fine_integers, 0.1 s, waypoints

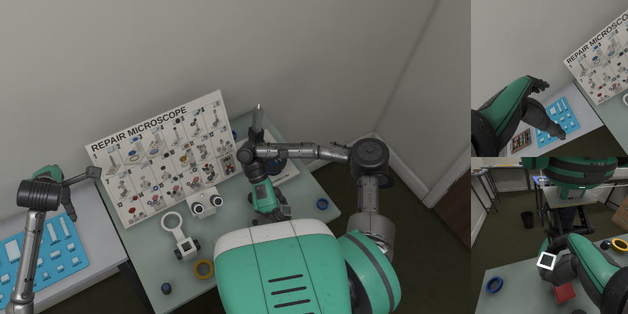R 354 -227 78, -32 -48 -82, -84 54 0, 31, tips 15 22 124, 24 69 125, 6 68 125, -10 41 57, -21 41 52. L 540 296 341, 0 0 -100, -100 0 0, 96, tips 15 12 123, 21 -106 124, 4 -106 125, -13 -107 122, -28 -104 102. Base. Camera -44 184 1229, 47 -27 -84, -48 -88 2
35387,-22704,7770,12329,-22595,3850,3120,1489,2236,12423,2375,6863,12500,603,6848,12529,-986,4078,5719,-2148,4090,5176,54008,29613,34068,22209,-22206,4,9600,1510,1203,12308,2107,-10567,12423,401,-10620,12530,-1250,-10691,12154,-2810,-10441,10220,0,0,0

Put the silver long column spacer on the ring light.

36808,-23540,9934,10696,-23273,3329,1688,1651,3695,12091,2254,6290,12413,610,6084,12282,-993,4099,5701,-2146,4181,5082,54087,29619,34118,22210,-22209,5,9600,1510,1203,12308,2107,-10567,12423,401,-10620,12530,-1250,-10691,12154,-2810,-10441,10220,1,-10,0
